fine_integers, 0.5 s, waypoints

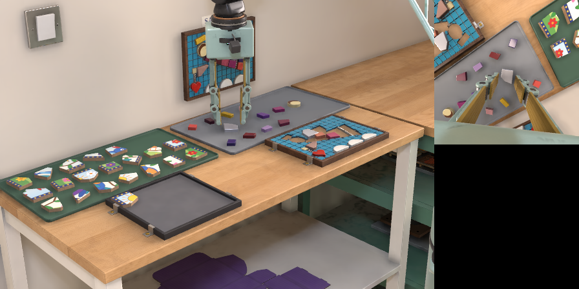R 751 75 45, 0 0 -100, 62 79 0, 50. Camera -598 1236 723, 71 -58 -39, -64 -76 -2
75095,7485,4516,-10242,-29692,7,4971

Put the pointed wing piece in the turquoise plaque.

75095,7486,3366,-10249,-29691,5,4971
